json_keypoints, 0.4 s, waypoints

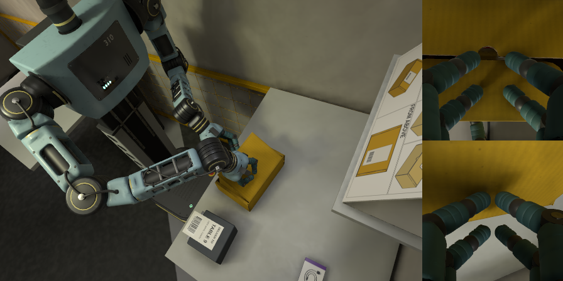R 544 -17 134, 17 33 -93, 8 93 35, 3, tips 19 -9 131, 19 10 131, -19 10 131, -19 -10 131. L 452 33 100, 74 -7 -67, 10 100 0, 21, tips 18 19 131, 19 -19 131, -19 -17 131, -19 19 131. Base. Camera 757 -277 854, -44 36 -82, 83 52 -22
{"right": {"points": [523.5, -56.0, 245.3, 543.2, -27.4, 129.8, 545.1, -6.0, 137.8], "thumb": [18.8, -9.2, 130.8], "index": [18.6, 9.9, 131.2], "middle": [-18.6, 9.8, 131.0], "ring": [-18.6, -9.9, 131.1]}, "left": {"points": [363.4, 41.5, 180.1, 454.4, 53.2, 100.1, 450.5, 12.1, 100.3], "thumb": [18.4, 18.7, 130.7], "index": [18.6, -18.8, 131.1], "middle": [-18.6, -17.3, 130.6], "ring": [-18.6, 18.8, 131.0]}, "base": [0.0, 0.0, 0.000]}

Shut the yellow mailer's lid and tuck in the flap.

{"right": {"points": [519.8, -56.5, 238.7, 539.2, -29.1, 122.8, 541.3, -5.7, 131.4], "thumb": [19.9, -11.2, 131.8], "index": [18.6, 10.3, 131.3], "middle": [-18.6, 9.4, 130.5], "ring": [-18.6, -9.8, 131.2]}, "left": {"points": [360.6, 41.5, 172.2, 451.3, 54.1, 91.9, 447.4, 12.0, 92.0], "index": [18.6, -19.5, 130.7], "middle": [-18.6, -22.3, 131.9], "ring": [-18.6, 18.4, 131.1]}, "base": [-0.1, -0.1, 0.000]}
